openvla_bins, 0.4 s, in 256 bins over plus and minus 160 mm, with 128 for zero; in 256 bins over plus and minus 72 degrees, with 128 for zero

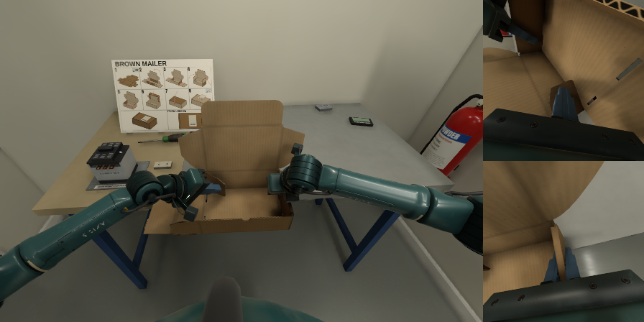R 120 88 614, -3 31 95, 100 -2 4, 9. L -75 82 598, 63 11 76, -64 64 44, 0. Base. Head -4 41. Camera 1353, 0 -76 -65

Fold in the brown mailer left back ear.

128 128 128 128 128 128 1 132 125 132 128 128 128 1 128 128 128 128 128
